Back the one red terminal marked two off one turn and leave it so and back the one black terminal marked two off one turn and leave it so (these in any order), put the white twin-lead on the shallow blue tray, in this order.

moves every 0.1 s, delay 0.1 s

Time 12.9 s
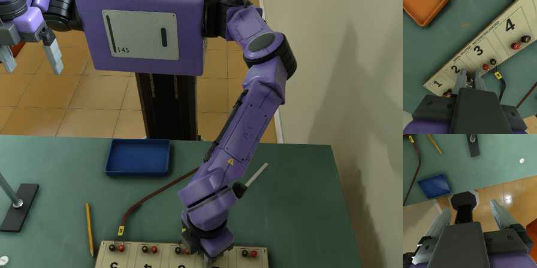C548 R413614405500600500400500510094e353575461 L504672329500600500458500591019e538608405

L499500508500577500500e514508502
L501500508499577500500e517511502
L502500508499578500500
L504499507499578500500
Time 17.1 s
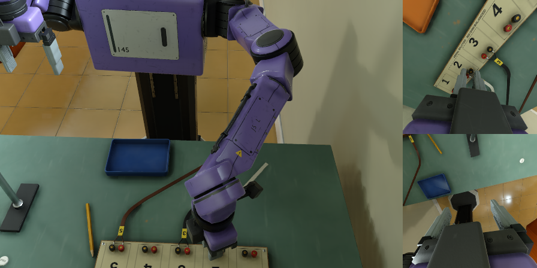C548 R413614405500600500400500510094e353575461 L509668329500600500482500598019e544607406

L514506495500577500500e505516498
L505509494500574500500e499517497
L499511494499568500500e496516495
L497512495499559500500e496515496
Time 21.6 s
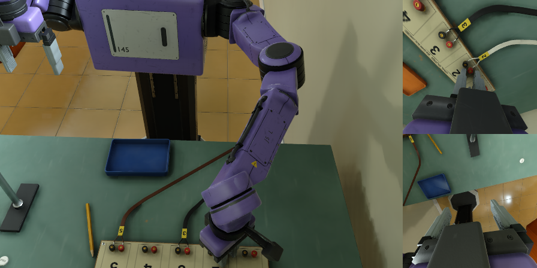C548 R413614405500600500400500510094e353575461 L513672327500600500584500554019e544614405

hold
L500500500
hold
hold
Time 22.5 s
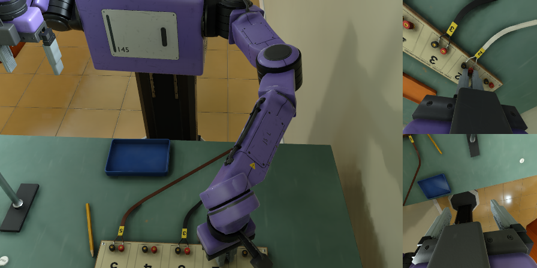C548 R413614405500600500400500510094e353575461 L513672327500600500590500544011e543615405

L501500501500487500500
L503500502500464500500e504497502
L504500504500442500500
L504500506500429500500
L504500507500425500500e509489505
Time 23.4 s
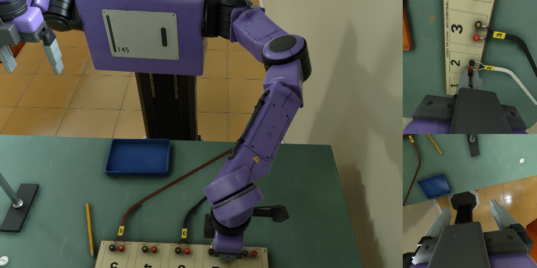C548 R413614405500600500400500510094e353575461 L514672330500600499488501599011e547608407

L495500507500422501500e498484502
L495500505501435501500e496487502
L497500503501458501500e497492501
L498500501501480500500
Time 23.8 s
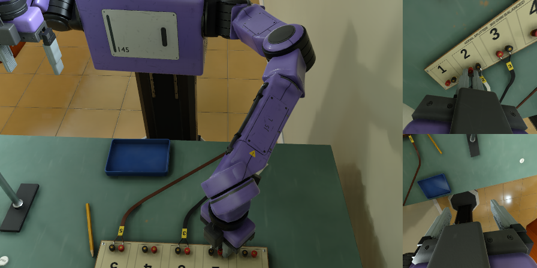C548 R413614405500600500400500510094e353575461 L513672332500600499421501561011e547604408

hold
L500500500500498500500
hold
hold
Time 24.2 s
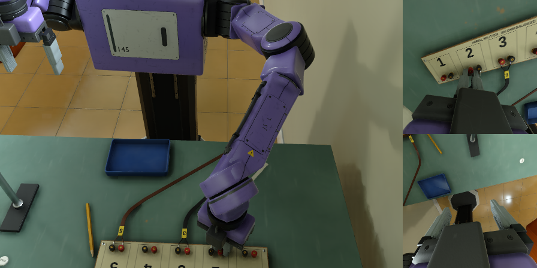C548 R413614405500600500400500510094e353575461 L513672332500600500415500552011e546604408

hold
L500500500500500500510
L500500500500500500508
hold
hold
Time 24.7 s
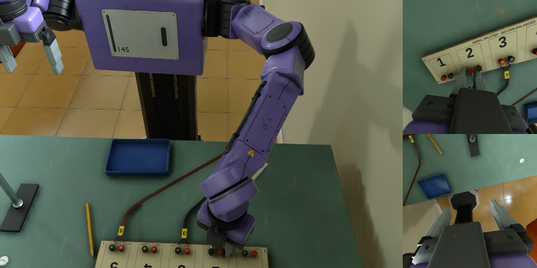C548 R413614405500600500400500510094e353575461 L513672332500600500415500552019e546604408

L500500500500504500500
L502500499500524500500
L504500497500547500500
L505500495500565500500e504515498
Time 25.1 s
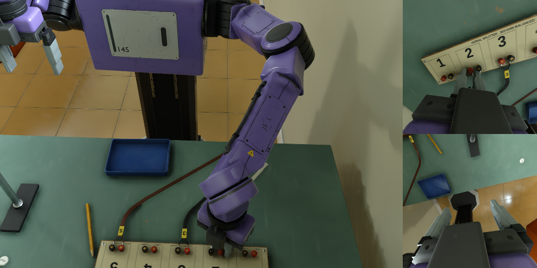C548 R413614405500600500400500510094e353575461 L513672332500600500422500562019e547605408

L504500493500573500500e502517497
L502500492500576500500e500519497
L501500492500577500500
L499500492500578500500
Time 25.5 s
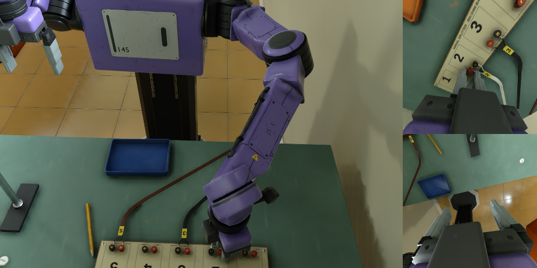C548 R413614405500600500400500510094e353575461 L514672330500600500489500599019e547610407

L498500493499578500500
L496500493499578500500
L495500494499573500500e494513496
L496500496500554500500
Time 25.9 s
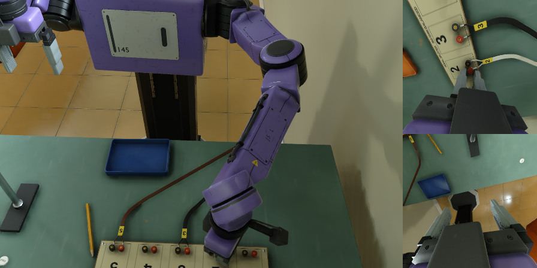C548 R413614405500600500400500510094e353575461 L514672328500600500567500574019e544614405

hold
hold
hold
hold
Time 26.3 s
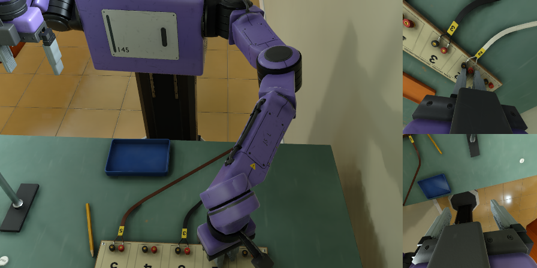C548 R413614405500600500400500510094e353575461 L513672327500600500589500545019e543615405

hold
L500500500500500500481
hold
hold
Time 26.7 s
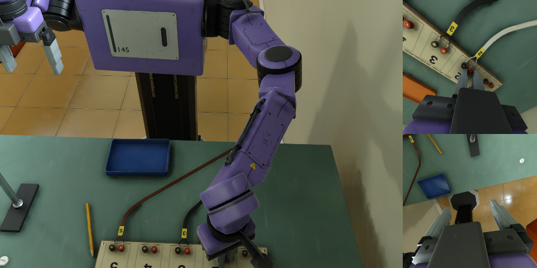C548 R413614405500600500400500510094e353575461 L513672327500600500589500545011e543615405

hold
L501500501500487500500
L503500503499465500500
L504500505499443500500
L504500506500430500500e508490504
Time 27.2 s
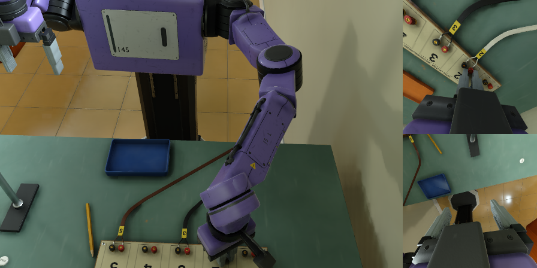C548 R413614405500600500400500510094e353575461 L513672327500600500579500561011e545614406

L503500507501425500500
L502500508501423501500
L500500509500423501500
L498500509500422501500e504484504
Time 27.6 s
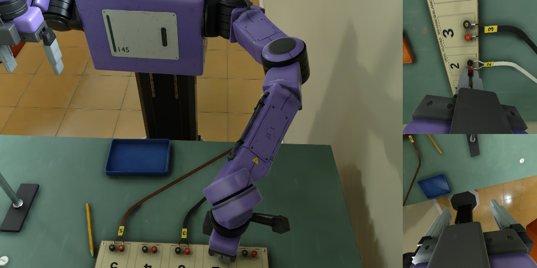C548 R413614405500600500400500510094e353575461 L514672329500600499510501600011e547609407

L497500508501423501500e501485504
L495500507501423501500e498487503
L495500505501435501500e497489502
L496500503501458500500
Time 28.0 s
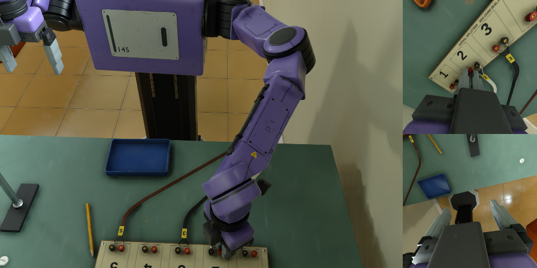C548 R413614405500600500400500510094e353575461 L514672332500600499432501573011e547605408

hold
L499500501500493500500
hold
hold
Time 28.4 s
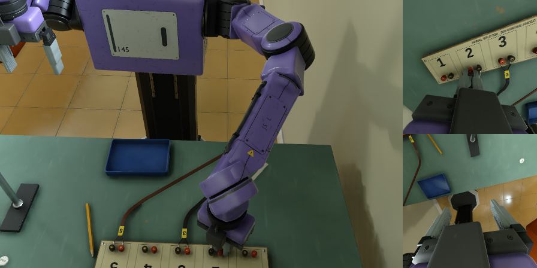C548 R413614405500600500400500510094e353575461 L513672332500600500415501553011e546604408

hold
L500500500500500500511
hold
hold
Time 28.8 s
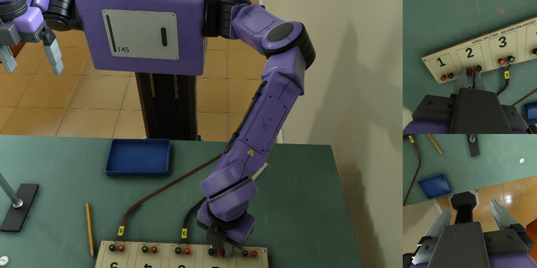C548 R413614405500600500400500510094e353575461 L513672332500600500415501552022e547604408

L500500500
L500499500
L500493500
L500487501
L499485503500496500500
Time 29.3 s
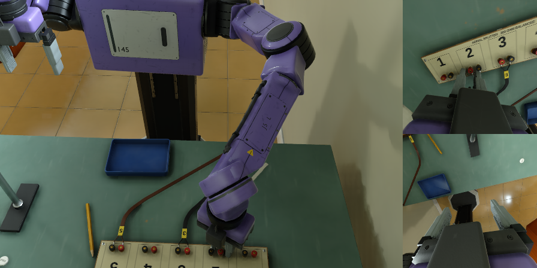C548 R413614405500600500400500510094e353575461 L513671332500600500415501552022e546603408

L498488506500490500500
L495493512500479500500
L493497518500470501500
L491502522500464501500e509485509
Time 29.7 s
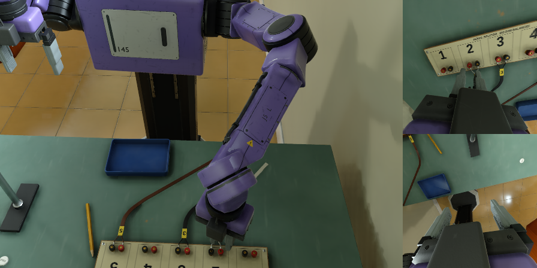C548 R413614405500600500400500510094e353575461 L512668335500600499407501536022e548599410

L492507522500465501500e508488508
L494513516501475500500e504495504
L497516508e502501501
L498515503
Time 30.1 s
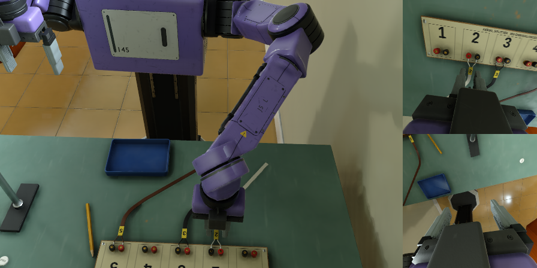C548 R413614405500600500400500510094e353575461 L510671341500600499400500506022e550596412

L500514501
hold
hold
hold
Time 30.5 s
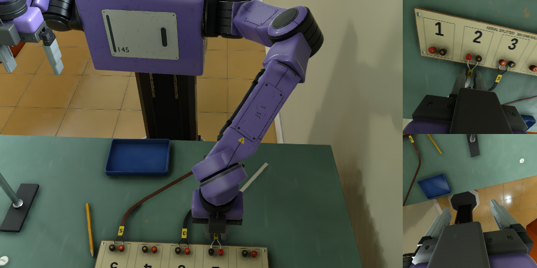C548 R413614405500600500400500510094e353575461 L510674341500600500400500505022e550598411

L500501500
hold
hold
L500500500500500500478
hold
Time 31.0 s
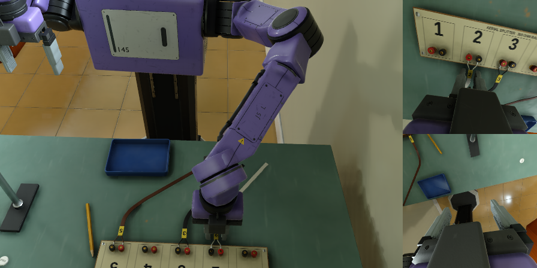C548 R413614405500600500400500510094e353575461 L510675341500600500400500505022e550598411

hold
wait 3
L500499503
L500499505
L500500509
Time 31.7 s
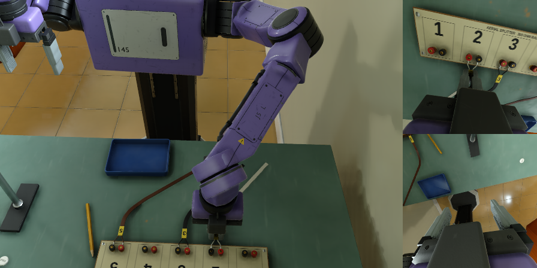C548 R413614405500600500400500510094e353575461 L510675341500600500400500505009e550597412

L500500511
L500499512
L500496512500499500500
L501487509500495500500
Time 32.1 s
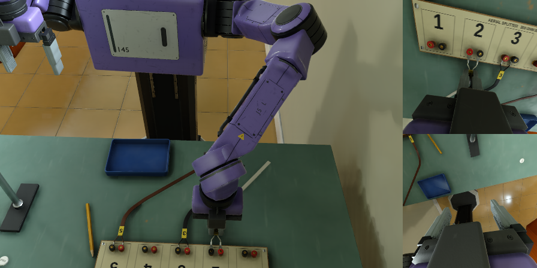C548 R413614405500600500400500510094e353575461 L510674345500600500400500505009e552596413

L501476506501491499500
L502459505502484499500e497482508
L502445504503479498500e493477510
L502436504503476498500e490473511
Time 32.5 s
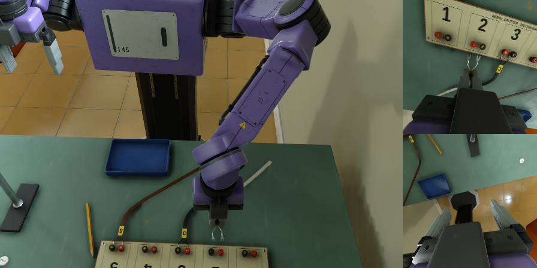C548 R413614405500600500400500510094e353575461 L510666347501600501400501494009e552590416

L503432505504474497500e486472511
L502431506504473497500
L501431508504471497500
L498431512504469497500
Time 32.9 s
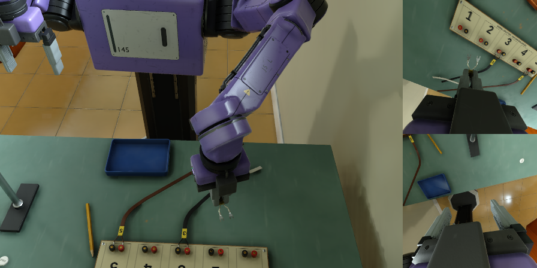C548 R413614405500600500400500510094e353575461 L511645348503600505406504466009e548581420

L495432517504467496500
L491437525504464495500e477471519
L486443533504462494500e478470523
L482455543504460492500e481469529
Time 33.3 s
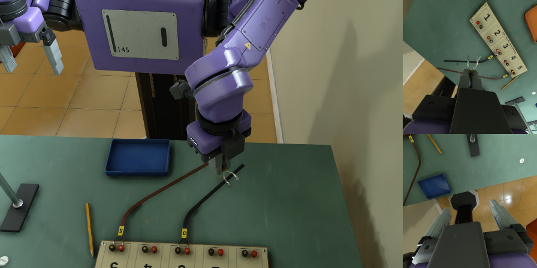C548 R413614405500600500400500510094e353575461 L509624354504599510425510435009e541572426

L478467551504459492500
L475480558504460491500
L474489561503461491500
L475495558503465492500e484475540
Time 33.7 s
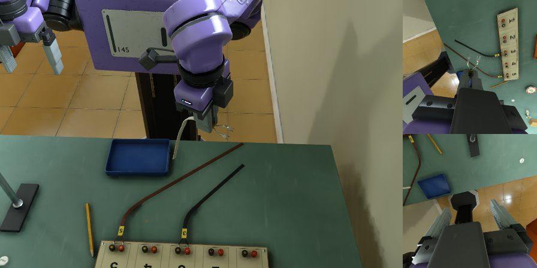C548 R413614405500600500400500510094e353575461 L503614370508598516460517410009e535561438

L478498551503469493500e486480535
L482500540503476495500e489486527
L487501530502482496500e490490521
L492501519
